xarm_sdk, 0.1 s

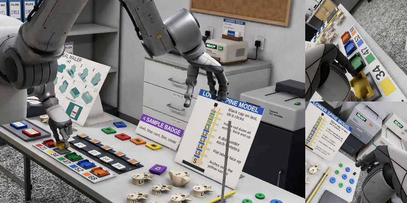R 487 -426 401, 0 0 -100, 100 0 0, 104, tips 9 -10 133, 25 112 135, 7 113 135, -11 113 131. L 453 271 44, 17 0 -98, -4 100 0, 31, tips 13 -16 134, 16 -79 135, 7 -48 68, -11 -47 60. Base. Camera -470 -1332 782, 62 73 -29, 77 -64 5
right.set_servo_cartesian([486.6, -426.2, 400.8, -179.9, -0.1, 90.0])
right.set_gripper_position(850)
right.move_thumb(8.8, -9.9, 133.1)
right.move_index(24.9, 112.2, 134.9)
right.move_middle(6.5, 112.7, 135.3)
right.move_ring(-11.4, 113.1, 131.3)
left.set_servo_cartesian([452.9, 271.1, 44.4, -179.9, 10.0, -177.7])
left.set_gripper_position(255)
left.move_thumb(13.0, -16.4, 134.0)
left.move_index(16.1, -79.2, 135.2)
left.move_middle(7.0, -48.1, 68.0)
left.move_ring(-11.1, -47.1, 60.2)
base.move(0.0, 0.0, 0.0)

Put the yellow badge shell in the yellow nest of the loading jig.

right.set_servo_cartesian([486.6, -426.2, 400.9, -179.9, -0.1, 90.0])
left.set_servo_cartesian([452.4, 269.9, 40.7, -180.3, 10.1, -177.8])
left.set_gripper_position(132)
left.move_thumb(13.0, -31.9, 131.8)
left.move_index(18.3, -64.2, 132.4)
left.move_middle(7.0, -47.4, 68.4)
left.move_ring(-11.1, -46.5, 60.1)
base.move(-0.1, 0.0, 0.0)
